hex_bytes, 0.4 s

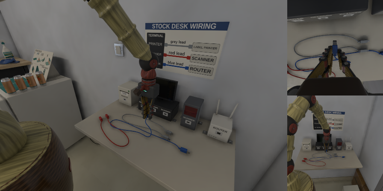R 27 402 544, 1 100 0, 80 -1 -59, 15. Base. Camera 483, 0 47 88, 100 -1 0

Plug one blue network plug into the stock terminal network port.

A3A6B293480D830761F07800800800
